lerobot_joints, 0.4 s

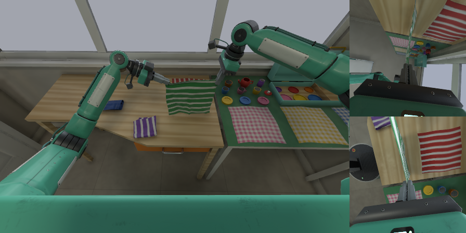R joints 87 42 -82 90 95 -87 -42, 651 -199 987, 1 20 -98, 100 -1 1, 2. L joints 47 21 -31 88 92 -79 131, 649 37 989, 0 -88 -47, 100 0 0, 2. Torso joints 612. Base. Head 0 52. Camera 131 -1 1395, 61 0 -79, 0 -100 0
{"right_j1.pos": 86.9, "right_j2.pos": 41.6, "right_j3.pos": -82.2, "right_j4.pos": 89.6, "right_j5.pos": 95.0, "right_j6.pos": -86.5, "right_j7.pos": -41.6, "right_grip.pos": 2, "left_j1.pos": 46.6, "left_j2.pos": 21.4, "left_j3.pos": -30.8, "left_j4.pos": 88.4, "left_j5.pos": 91.5, "left_j6.pos": -79.0, "left_j7.pos": 130.6, "left_grip.pos": 2, "t1.pos": 611.7, "forward.pos": 0.0, "left.pos": 0.0, "turn_left.pos": 0.0, "pan.pos": -0.1, "tilt.pos": 52.0}

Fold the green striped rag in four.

{"right_j1.pos": 86.6, "right_j2.pos": 43.6, "right_j3.pos": -83.8, "right_j4.pos": 94.0, "right_j5.pos": 94.9, "right_j6.pos": -84.5, "right_j7.pos": -39.5, "right_grip.pos": 4, "left_j1.pos": 44.0, "left_j2.pos": 23.1, "left_j3.pos": -31.5, "left_j4.pos": 92.0, "left_j5.pos": 91.7, "left_j6.pos": -77.3, "left_j7.pos": 131.3, "left_grip.pos": 2, "t1.pos": 611.1, "forward.pos": 0.0, "left.pos": 0.0, "turn_left.pos": 0.0, "pan.pos": -0.1, "tilt.pos": 52.0}
